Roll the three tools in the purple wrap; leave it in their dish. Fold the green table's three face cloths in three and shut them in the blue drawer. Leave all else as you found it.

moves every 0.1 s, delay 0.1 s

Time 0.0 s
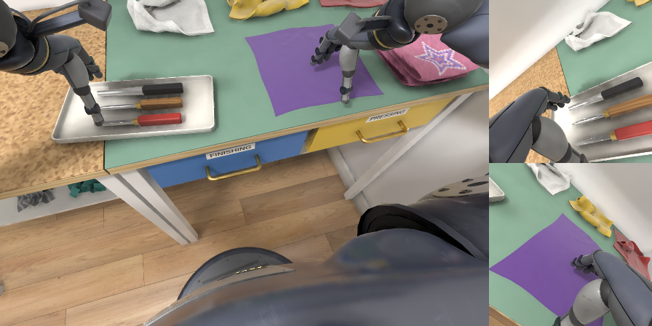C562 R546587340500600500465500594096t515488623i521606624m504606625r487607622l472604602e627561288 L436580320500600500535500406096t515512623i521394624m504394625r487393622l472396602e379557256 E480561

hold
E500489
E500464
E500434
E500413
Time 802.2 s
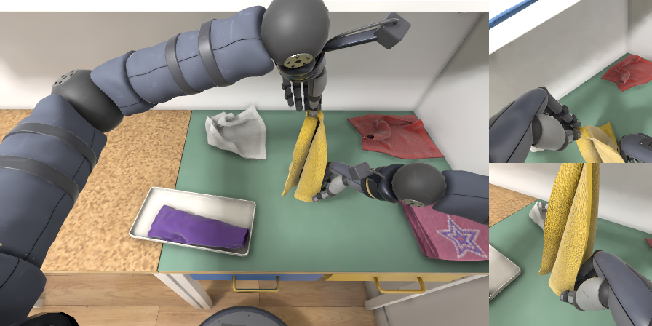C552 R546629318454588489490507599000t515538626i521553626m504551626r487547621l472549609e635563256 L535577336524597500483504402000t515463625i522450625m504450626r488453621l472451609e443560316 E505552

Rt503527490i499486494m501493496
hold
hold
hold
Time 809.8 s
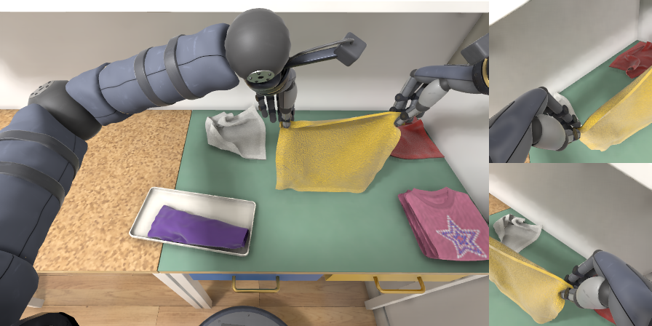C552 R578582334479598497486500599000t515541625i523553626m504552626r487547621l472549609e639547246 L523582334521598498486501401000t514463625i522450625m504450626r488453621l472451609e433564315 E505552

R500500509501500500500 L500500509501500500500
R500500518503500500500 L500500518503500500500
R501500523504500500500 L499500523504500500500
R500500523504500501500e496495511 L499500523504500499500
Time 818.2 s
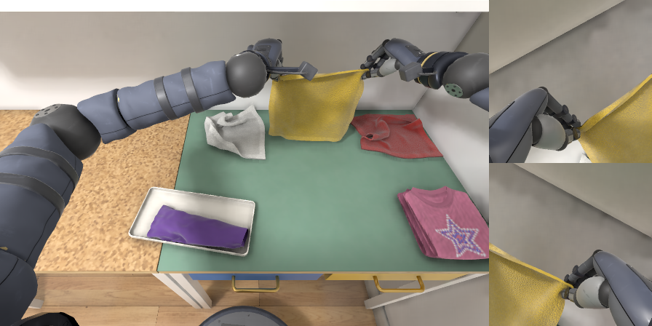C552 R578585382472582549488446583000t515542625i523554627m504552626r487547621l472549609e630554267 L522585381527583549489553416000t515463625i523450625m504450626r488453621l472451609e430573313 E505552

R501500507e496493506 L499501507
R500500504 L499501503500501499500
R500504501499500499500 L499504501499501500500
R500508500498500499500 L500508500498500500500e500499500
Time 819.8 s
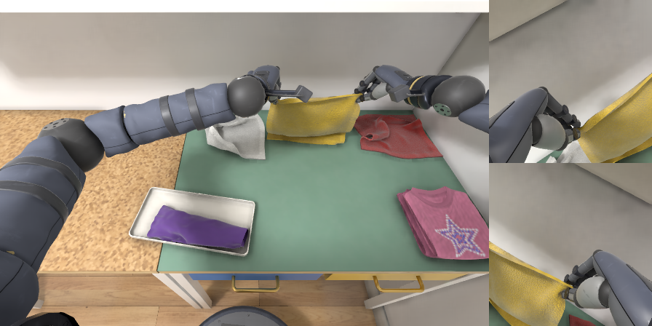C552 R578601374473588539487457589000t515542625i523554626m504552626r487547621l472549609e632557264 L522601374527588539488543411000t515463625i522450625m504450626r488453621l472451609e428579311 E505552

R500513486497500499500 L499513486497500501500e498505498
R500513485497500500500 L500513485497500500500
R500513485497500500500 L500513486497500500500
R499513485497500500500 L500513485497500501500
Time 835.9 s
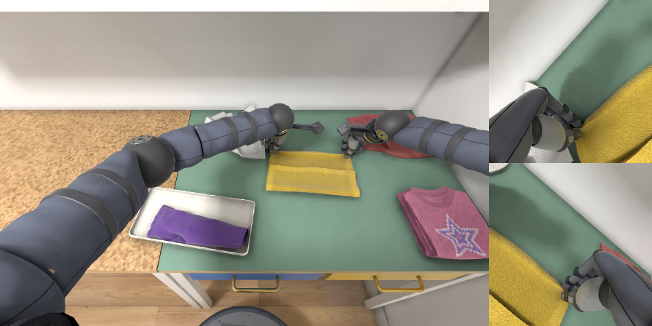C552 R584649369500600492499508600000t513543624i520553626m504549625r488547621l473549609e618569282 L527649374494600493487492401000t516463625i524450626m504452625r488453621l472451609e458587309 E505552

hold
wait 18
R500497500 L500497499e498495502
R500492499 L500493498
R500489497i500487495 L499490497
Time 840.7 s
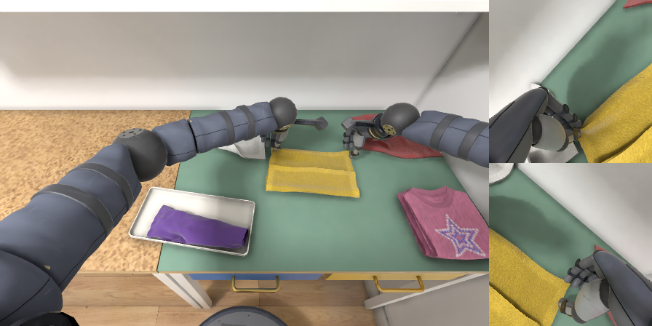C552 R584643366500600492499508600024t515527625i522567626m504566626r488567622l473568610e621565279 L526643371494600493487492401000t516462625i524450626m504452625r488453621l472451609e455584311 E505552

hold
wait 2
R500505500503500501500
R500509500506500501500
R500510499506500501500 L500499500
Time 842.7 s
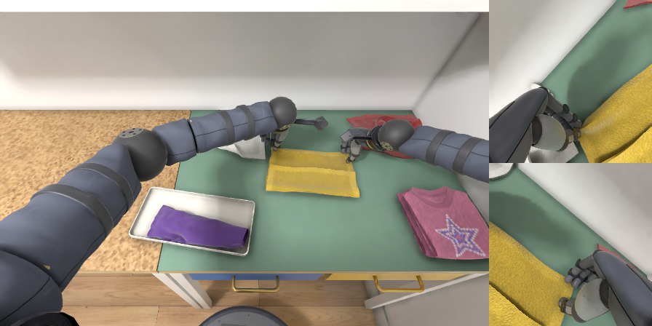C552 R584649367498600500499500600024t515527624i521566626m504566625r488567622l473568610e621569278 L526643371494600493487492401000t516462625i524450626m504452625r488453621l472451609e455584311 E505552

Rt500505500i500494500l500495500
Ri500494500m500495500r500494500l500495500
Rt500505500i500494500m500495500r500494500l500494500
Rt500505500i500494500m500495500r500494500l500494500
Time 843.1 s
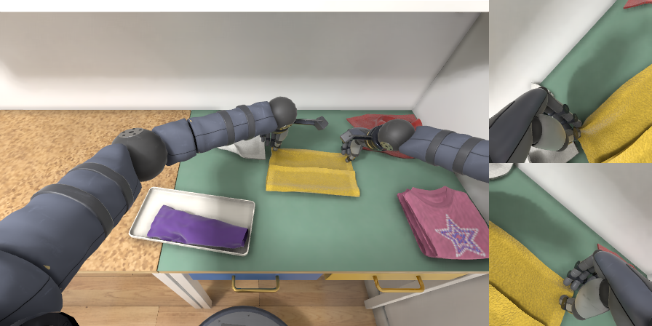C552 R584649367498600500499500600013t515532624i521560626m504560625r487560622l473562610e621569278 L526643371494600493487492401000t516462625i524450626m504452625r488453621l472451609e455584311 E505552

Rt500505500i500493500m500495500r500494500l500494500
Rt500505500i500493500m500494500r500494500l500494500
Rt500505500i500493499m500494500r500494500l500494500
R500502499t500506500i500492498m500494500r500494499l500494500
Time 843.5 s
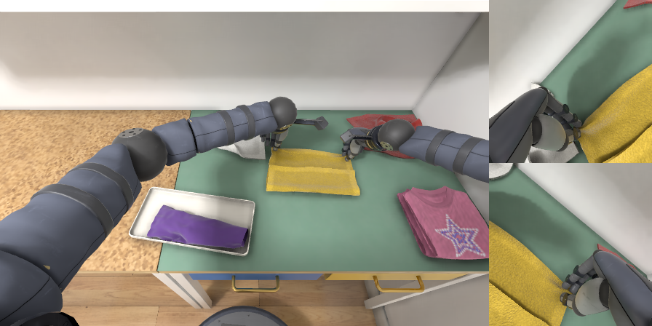C552 R584649367498600500499500600002t515536625i521553626m504553626r487552622l473554610e621569278 L527643371494600493487492401000t516462625i524450626m504452625r488453621l472451609e455584311 E505552

Rt500508499m500494499r500495499l500495499
Rt500508498m501497499
Rt501517494i499489496m501495497
Rt502524491i498485494m501493496
Rt503525490i498485494
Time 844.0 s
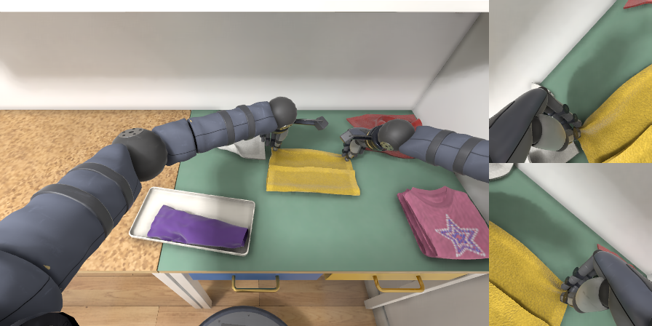C552 R584649367498600500499500600000t514537625i521552626m504550626r487547621l473549609e621569278 L527643371494600493487492401000t516462625i524450626m504452625r488453621l472451609e455584311 E505552

R500502500t503525490
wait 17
R501498499
R501493498
R501490498
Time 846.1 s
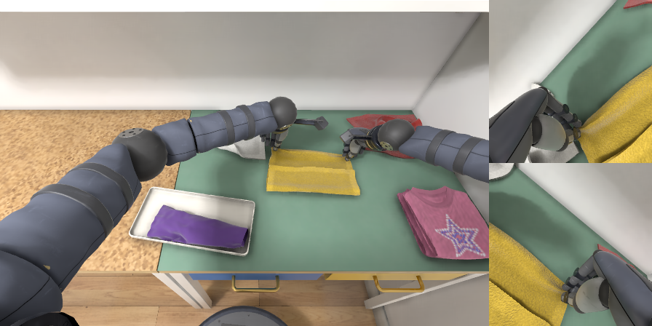C552 R584649366498600500499500600000t513537625i519552626m504550626r487547621l473549609e622569277 L527643371494600493487492401000t516462625i524450626m504452625r488453621l472451609e455584311 E505552

R500488498
R499488498
R500489498
R500494498
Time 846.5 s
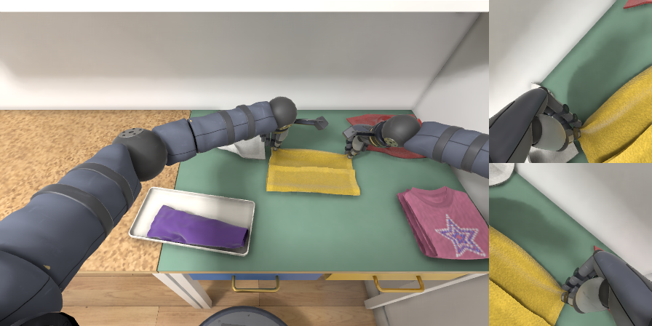C552 R584644365498600500499500600000t513537625i519552626m504550626r487547621l473549609e623567276 L526643371494600493487492401000t516462625i524450626m504452625r488453621l472451609e455584311 E505552

hold
hold
hold
hold
R500495497 L499496495501500499500
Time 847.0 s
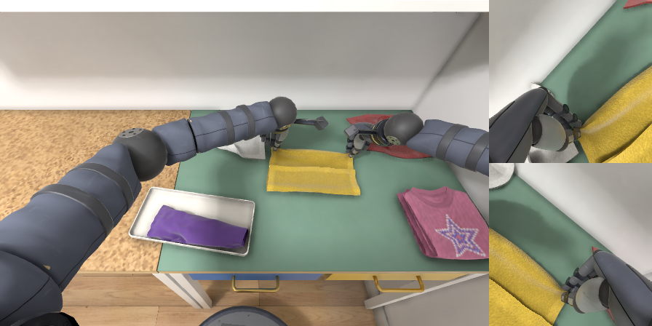C552 R584643365498600500499500600000t513537625i519552626m504550626r487547621l473549609e624566275 L526643371494600493487492401000t516462625i524450626m504452625r488453621l472451609e455584311 E505552

R499491493 L499492491503500498500
R499490492501499499500 L499491489504499497500
R500492491 L499492489503499497500
R499494491500499499500 L498494489503499497500
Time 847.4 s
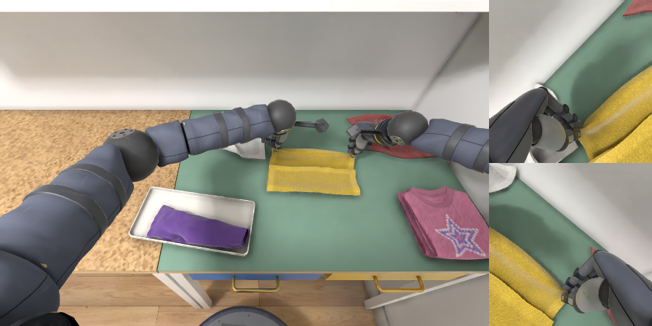C552 R584639362499600501498499600000t513537625i519552626m504550626r487547621l473549609e626565273 L526639367498600498487498401000t516462625i524450626m504452625r488453621l472451609e450585311 E505552

R499495491 L498496489503499497500
R500496491502499500500 L498497488503500498500
R500497490504499501500 L498497487504501498500
R500498489504499502500 L498497486504501498500e488501499
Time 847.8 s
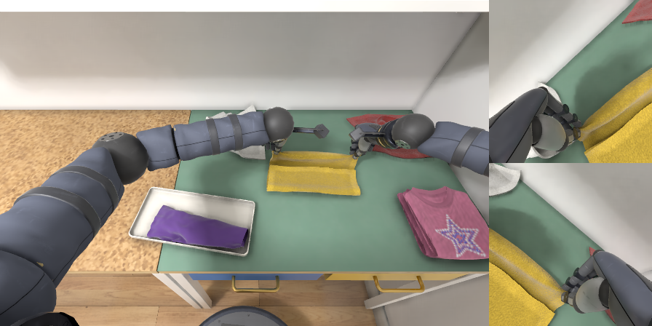C553 R584638358499600503497497600000t513537625i519552626m504550626r487547621l473549609e628564270 L526638362501600502488503401000t516462625i524450626m504452625r488453621l472451609e446586310 E505552

R499498489504499502500 L498498486504501498500
R499499489505499502500 L498498487504501498500
R499500489505499502500 L498500487504501498500
R499501489504499502500 L498501487504501498500
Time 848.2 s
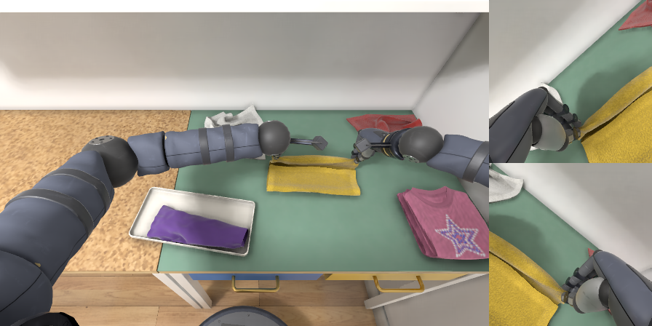C552 R583637353496599511495489599000t513537625i519552626m504550626r487547621l473549609e632565262 L525637356505599510486510401000t516462625i524450626m504452625r488453621l472451609e440588309 E505552

R499503489504499501500 L499504487504501498500
R499505489504499501500 L499505487504501499500
R500506489504499501500 L498506488504501499500
R500507489504499501500 L499507489504501499500
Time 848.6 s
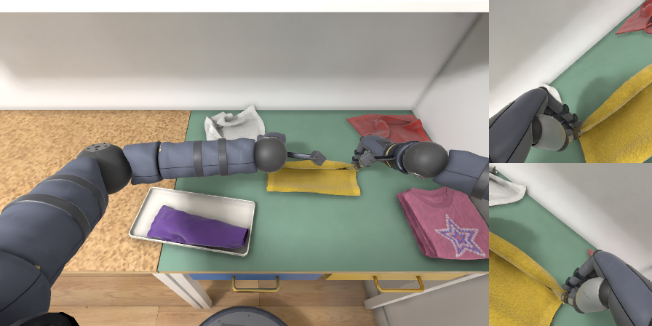C552 R583639349494598516494483598000t513537625i519552626m504550626r487547621l473549609e634567257 L525639351507598516485517403000t516462625i524450626m504452625r488453621l472451609e437592307 E505552

R499507490504500501500 L499507489504501499500e496505497
R499508490504500500500 L499508489504500499500e497505497
R499508491504500500500 L499509490504500499500
R496508492504499501500e501518486 L499509491503500499500
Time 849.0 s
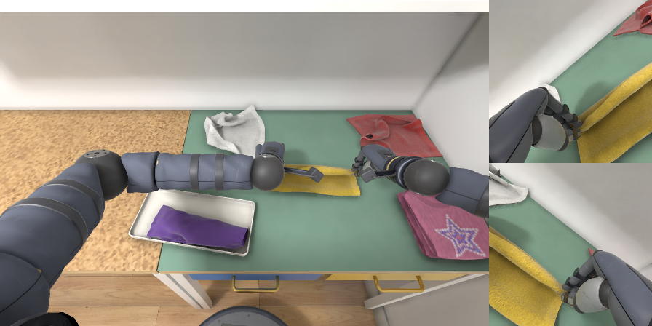C552 R583642345494597522494477597000t513537625i519552626m504550626r487547621l473549609e635570253 L524642347509597522485523404000t516462625i524450626m504452625r488453621l472451609e435594305 E505552

R498509493503499501500e499530480 L499508492503500499500
R502507494502501500500e499523483 L499506494
R503502497e499509493 L500502497501500500500
Re500502498
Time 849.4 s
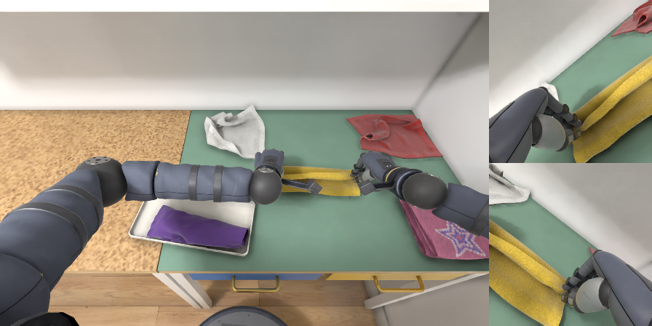C552 R583645343493596526494474596000t513538625i519552626m504550626r487547621l473549609e635578247 L524645344509596525485526405000t516462625i524450626m504451625r488453621l472451609e435596304 E505552

hold
hold
hold
R500500499t503521492i501487495m500496498r500502501l499502501 L499499499t501482492i496511495m500503498r499498501l500498501
R500499498t502507497i502500499m500506500r500509501l498510502 L499499499t500495497i497499499m500492500r499489501l498491502
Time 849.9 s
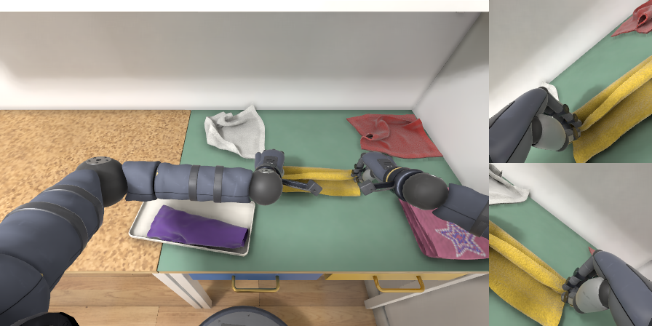C552 R583644343493596526495474596000t513538625i519552626m504550626r487547621l473549609e635579247 L524645344509596525485526405000t516462625i524450626m504451625r488453621l472451609e435596304 E505552

Rt501491499i501513501m500517500r499519501l498517501 Lt500510499i498485500m500486500r500484501l499482501
Rt501484500i500518500m501515500r500520500l500518500 L500500499t500516501i499481500m500482501r500483500l500482500
Rt501482500i500517499m500513500l500514499 Lt501518501i499481499m500486500r501490499
Rt500491500i500509499m500508500r501507499l502508499 Lt500509500i499491499m500490500r500491499l501493499
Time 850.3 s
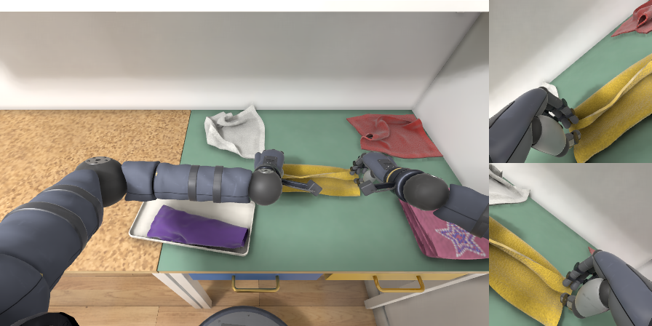C552 R583644342493596526495474596024t515527625i521567627m504566626r487567622l471568610e635578246 L524644344509596525485526405023t515473624i522434626m504435625r487435622l471432610e435596304 E505552

Ri500502499l501504499 Li500497500l501495499
Rm500502500r500502500 Lm500498500
Rl500501500
Li500501500
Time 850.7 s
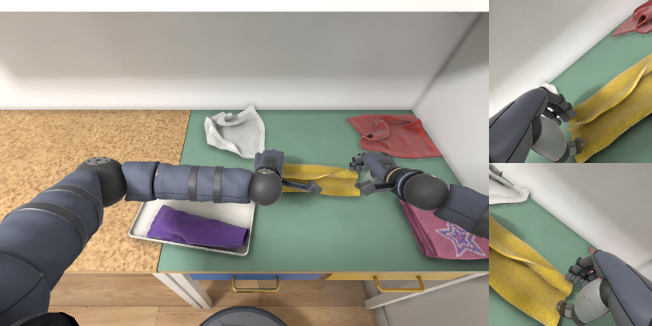C552 R583644342493596526495474596034t515522624i521571625m504572626r488572621l472573609e635578246 L524644344509596525485526405035t515478624i521428625m504428625r487428621l472426609e435596304 E505552

hold
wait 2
R500496500499500500500 L500496500499500500500
R500492500497500500500 L499491501497500500500
R501489501496500499500 L499488502496500501500
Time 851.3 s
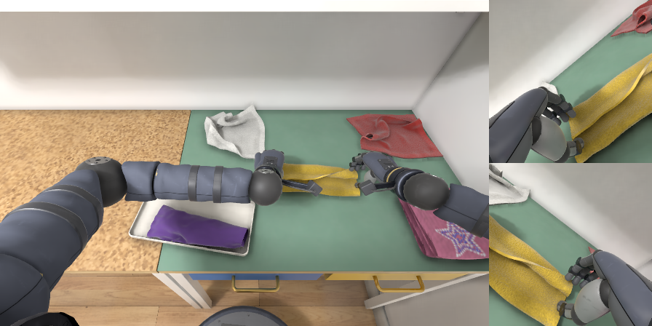C552 R583643342493597525495475597034t515522624i521571625m504572626r488572622l472574609e636577247 L524643344509597524485525404035t515479624i521429625m504428625r487428621l472426609e434596305 E505552

R501487502495500499500 L499488502495500501500
R501486504494500500500 L499486502494500501500
R501485505493499500500 L499485504493500501500
R500490503 L499490503
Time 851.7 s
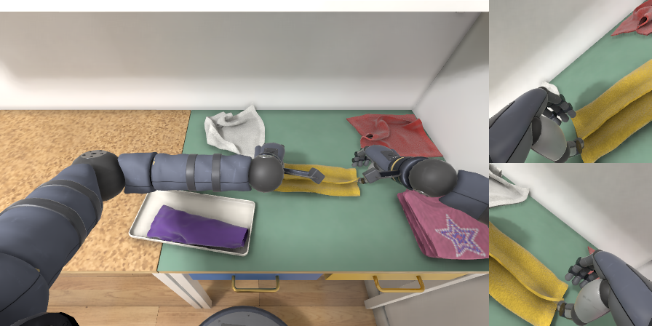C552 R583638343494598518495482598034t515522624i521571625m504572626r488572622l472574609e636574249 L524639344508598517485518403035t515479624i521429625m504428625r487428621l472426609e435593306 E505552

hold
hold
hold
R488496507499499500500t500505500i500496500m500495500r500495500l500495500 L486493510498501500500i500499500m500499500r500499500l500499500e486490502
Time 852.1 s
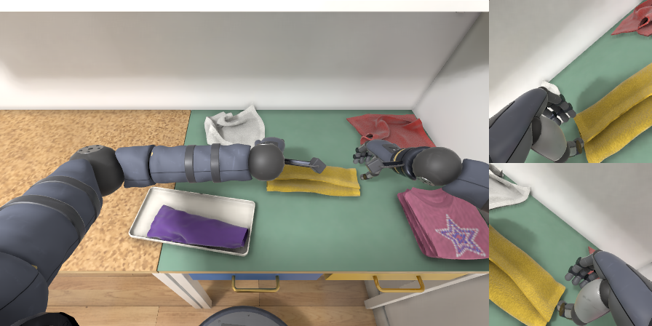C552 R583636344494599514494486599034t515522624i521571625m504572626r488572622l472574609e636573250 L523636345508599513485514402035t515479624i521429625m504428625r487428621l472426609e434591307 E505552

R476493513497497501500 L472486519497502499500e472483502
R470492516497497501500t500501500i500501500m500499500 L466484524497502498500
R469493515497497501500t500506499i500498500m500498499 L467486523496502498500
R469494514498497501500t500502500m500499500 L469487522496502499500
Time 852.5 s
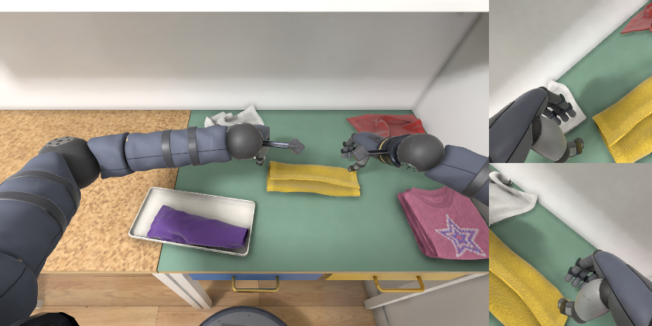C553 R572633349492599509490490599027t515526624i521569625m504568625r488567622l473569609e631575260 L511630354510599508482510402036t515478624i521428625m504427625r487427621l472425609e422585307 E505552

R470495514498497501500t500506498i500496499m500497499 L471489523497502499500
R469497514498497501500t501512497i500493499m500496499 L472494523496502499500
R467499514498497501500t500498500i500500501m500500501 L472498523496501499500e482489496
R466501514498498501500t500494502i500502501m500502501 L473499524497501499500
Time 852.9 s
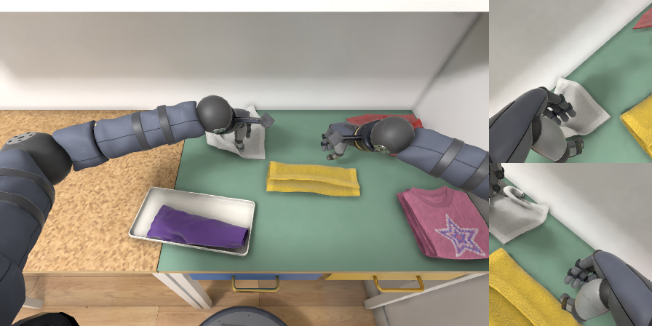C552 R558632355490599506485493599014t516535622i521563625m504564625r488567622l473569609e623578271 L498627363512599502479504402036t515478624i521428625m504427625r487427621l472425609e413580305 E505552

R466502514498499501500 L474499523497501499500
R466503513498499501500 L475500523496501499500
R465504512 L475500523496501499500
R464506513499499501500 L476499523497501499500
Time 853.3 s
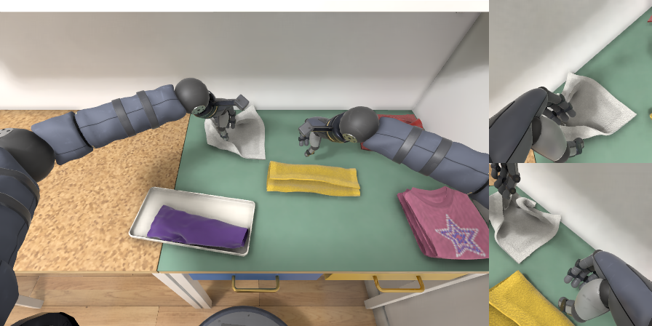C552 R545633360489599502484496599024t515527624i521566625m504567626r488567622l473569609e616580280 L488627372513599497478500402036t515478624i521428625m504427625r487427621l472425609e410578304 E505552

R463507513498499501500 L476499524497501499500
R463508512498499501500 L477500524496501500500
R462509512 L479501523496502500500
R462511512499500501500 L480500523497502499500
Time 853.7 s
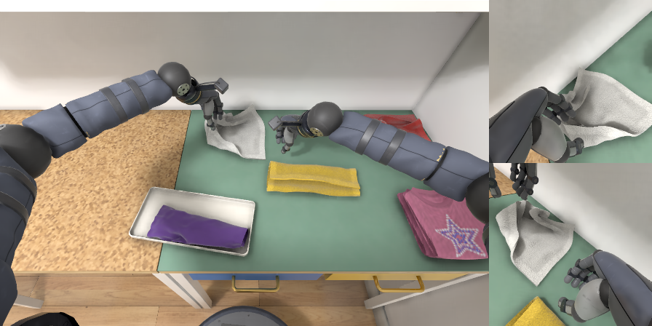C552 R526637366487599499482498598024t515527625i521566625m504567626r488567622l473569609e599584291 L477627383514599490476494403036t515478624i521428625m504427625r487427621l472425609e410576305 E505552

R464511511498499501500 L481499522497501499500
R477507506 L488499513
L497500504
hold
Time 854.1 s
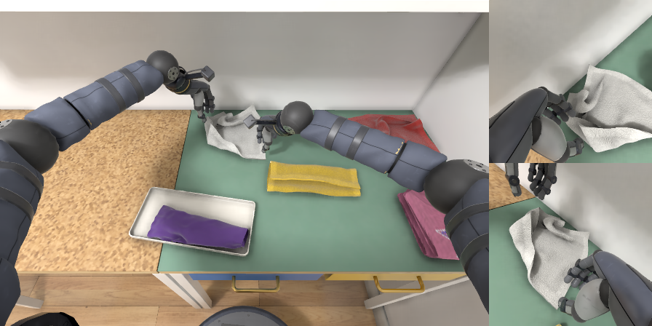C553 R516640369487599497481500598024t515527625i521566625m504567626r488567622l473569609e590586295 L472627389515598487474491404036t515478624i521428625m504427625r487427621l472425609e412575306 E505552

hold
R500500500 L500500500
hold
R499500500500501500500 L500500501501503501500t500496500i500505500m500504500r500505500l500505500
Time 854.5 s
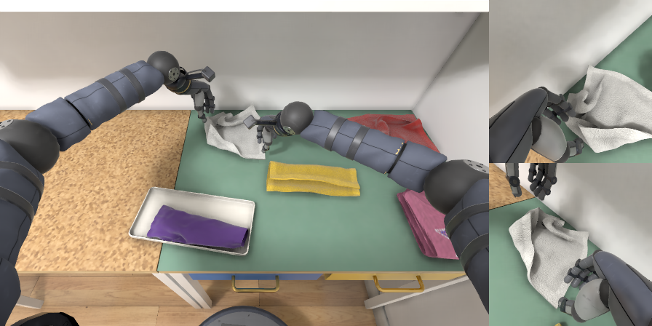C552 R516640369487599498481500598024t515527625i521566625m504567626r488567622l473569609e590586295 L472627389515598487475491404036t515478624i521428625m504427625r487427621l472425609e412575306 E505552

R500500500501502499500 L502500502504510502500
R499500499501502498500 L503499503506515503500i500505500m500504500r500505500l500505500
R498500499501502498500 L502500503506515504500t500497500i500503500m500504500r500503500l500503500e503498503
R498500500501502498500 L502501504506515504500
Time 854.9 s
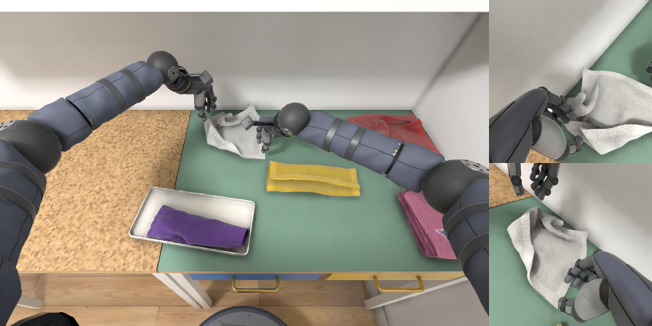C552 R515640369489599499484499599024t515527625i521566625m504567626r488567622l473569609e589586296 L472627391508599492458497410026t515474624i521434625m504433625r487433621l472431609e413575306 E505552

R499501500500502498500 L502501504506516504500t500501500m500499500
R499501499500502499500 L502501502505516504500t500496499i500504499m500501500
R499501499501502498500 L502501502506515504500t500498500i499500500
R499502499501502498500 L502502502506515504500t500496500i500502500m500501500
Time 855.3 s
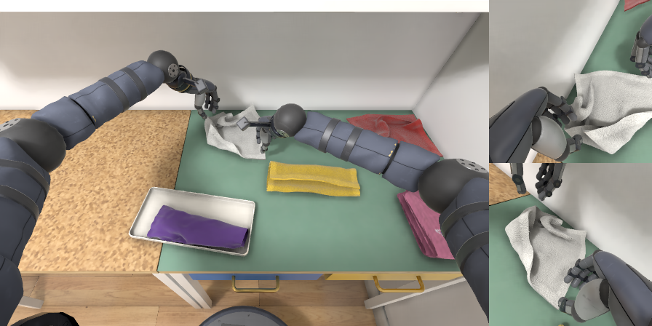C552 R515641369491600500487499599024t515527625i521566625m504567626r488567622l473569609e588586296 L473628393501600500438501422021t515471623i521436625m504434625r487434621l472432609e415576307 E505552

R498502500501503498500 L502503502506516504500t501490498i500505499m500503499
R499503500 L501503502506516504500t500499500i500501500m500501500
R500503500501502498500 L501502501506515504500t499504501i500497500m500500501
R500502500501502498500 L501502500505515504500m500499501
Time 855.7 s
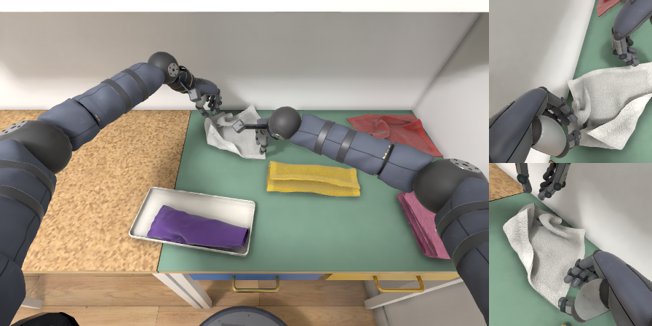C553 R515642369494600502491498600024t515527625i521566625m504567626r488567622l473569609e586587296 L473629394496599509421503439017t515469623i521437625m504435625r487434621l472432609e416577307 E505552

R499502499501502498500 L501503500505516504500
R499503499501503498500 L501504500506516504500
R499504499 L500504500506515504500
R500504500500502499500 L500505499505513504500
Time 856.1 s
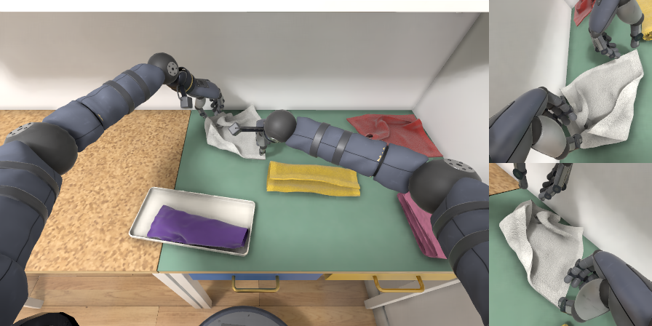C552 R514643369497600503494497600024t515527625i521566625m504567626r488567622l473569609e584587297 L473630394493598519409501459022t515472624i521435625m504435626r487434621l472432609e418579308 E505552

R500504500 L500506499504510503500
R500506499500501499500 L500509500502506501500e502501500
R500509499 L500513500
R500509500 L500514500
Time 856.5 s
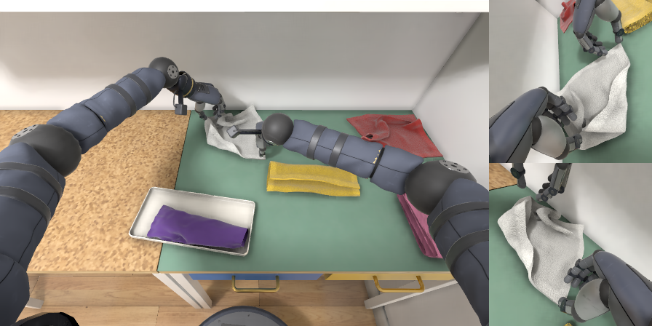C552 R515645369498600503496497600024t515527625i521566625m504567626r488567622l473569609e584588297 L473634394493597523405500469022t515472624i521435625m504435626r487434621l472432609e419579308 E505552

R500507500 L501513500
R500506500 L500510500
R500505500 L500508500
R500504500 L500506500
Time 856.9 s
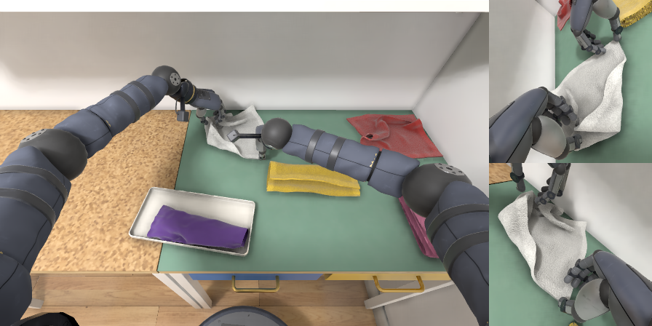C552 R515649369498600503496497600024t515527625i521566625m504567626r488567622l473569609e583590296 L473639394493597523405500469022t515472624i521435625m504435626r487434621l472432609e421582307 E505552

R500503500 L500504500
L500503500
hold
hold
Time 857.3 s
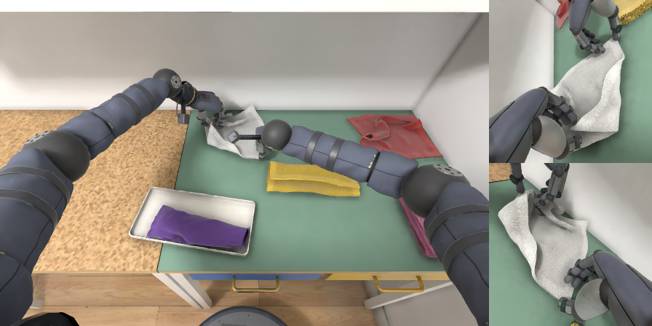C552 R515650369498600503496497600024t515527625i521566625m504567625r488567622l473569609e582590296 L474641394493597523405501469022t515472624i521435625m504435626r487434621l472432609e421583307 E505552

hold
R500501500t500506500i500495500m500495500r500495500l500495500 Lt500495500i500503501m500505500r500504500l500505500
R500502500
Rt500506500i500494500m500495500r500495500l500495500 Lt500495500i500505500m500506500r500505500l500505500
Rt500505500i500494500m500495500r500495500l500495500 Lt500496500i500507500m500506500r500505500l500505500
Rt500505500i500494500m500495500r500495500l500495500 Lt500496500i500506500m500506500r500505500l500505500
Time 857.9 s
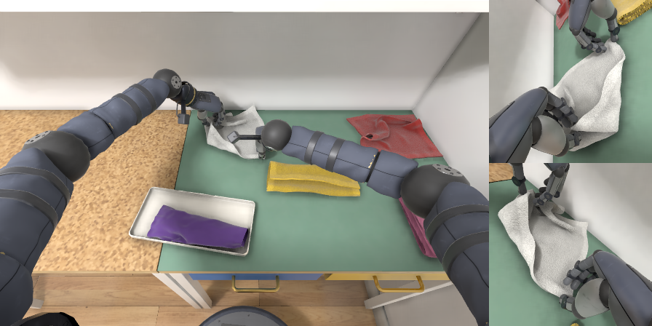C552 R515650369498600503496496600013t515533625i521560626m504562625r488561622l472563609e582590296 L474641394493597523405501469011t515467624i521439626m504441626r487439621l472437609e421583307 E505552

Rt500505500i500493500m500494500r500495500l500495500 Lt500496500i500506500m500506500r500505500l500505500
Rt499506500i500493500m500494500r500495500l500495500 Lt500496500i500507499m500506499r500505500l500505500
Rt499506500i500492499m500494500r500495500l500495500 Lt500496500i500507499m500506499r500505500l500505500
R500502499t499507500i500492498m500494500r500494500l500495500 Lt500495500i500506499m500506500r500505500l500505500
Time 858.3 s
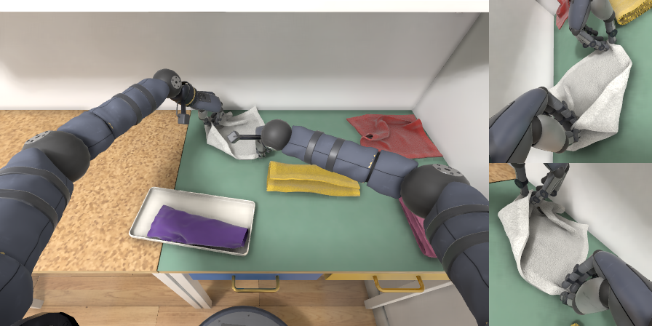C552 R515650369498600504496496600002t515538625i521554627m504556626r487555622l472557609e582590296 L474641394493597523405501469001t515463625i521446626m504448626r487446622l472444609e421583307 E505552

Rt500506499m500493499r500494500l500495500 L500500500t500493499i500506498r500505500l500505500
Rt500505498i499495498r500495500l500495500 Lt500490497i499507498m501503498r500505500l500505500
Rt501513496i498491497m501496498l500496500 Lt501482494i498512496m501504498
Rt502522492i498488495m501495496 Lt502476490i498515494m501505497
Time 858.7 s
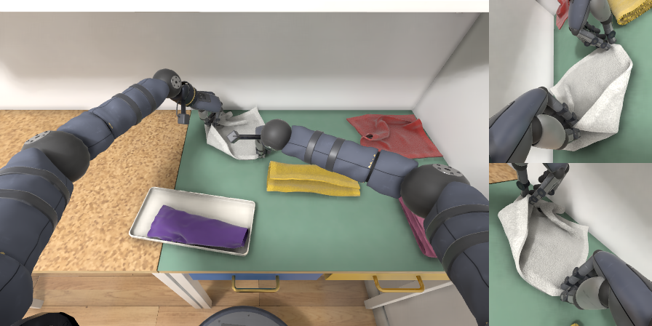C552 R514649369498600504496496600000t515537626i522551626m504551627r487548622l472550609e582590296 L474641394493597523405501469000t515462625i522447626m504453625r487452622l472450609e421583307 E505552

Rt503527489i498486494m501494496 Lm500504498
hold
hold
Rt504525490
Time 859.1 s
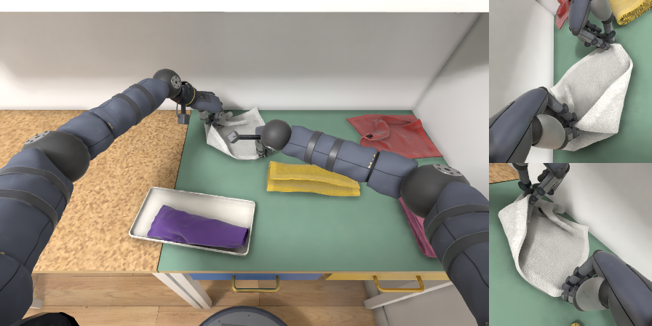C552 R514649369498600503496496600000t513539625i519553626m504551625r487547622l472549609e582590296 L474641394493597523405501469000t515459624i523448626m504456624r487453622l472451609e421583307 E505552

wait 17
R502491500501500500500 L499490497499495500500
R502479499502500501500 L497481493497489499500
R501473499503500501500 L495478491497487498500
R501474499503500501500 L495479490497487497500
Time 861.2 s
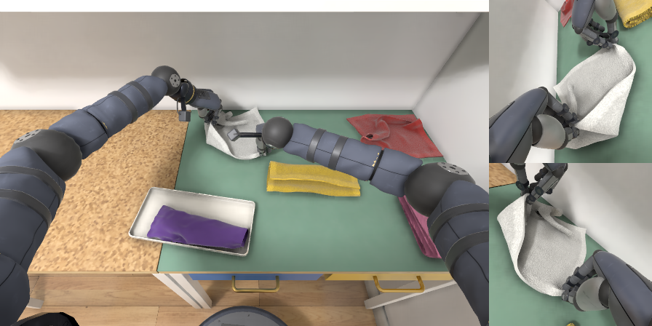C553 R515644368497600505496494600000t513539625i519553626m504551625r487547622l472549609e585587296 L473636392492598520409500459000t515459624i523448626m504456624r487453622l472451609e415580306 E505552

R502476499503499502500 L494481489497487496500
R502477499503499502500 L494483489498486494500
R502479498503499502500 L494484489499486493500e477492490
R502479498503498502500 L493485488499486493500
